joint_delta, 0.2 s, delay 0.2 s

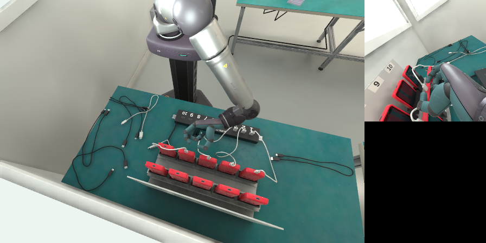R joints -34 65 25 82 -87 98 -136, 555 243 175, 90 -21 -38, -23 -97 -1, 13, tips 17 27 106, 17 67 108, 6 44 74, -10 40 66, -22 39 59. Torso joints 743. Base. Camera 738 291 754, -42 -18 -89, -29 96 -6

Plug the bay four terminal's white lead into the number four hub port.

R499495513494500515491501t500500501i500500500m500500499r500500500l500500500 B500500500
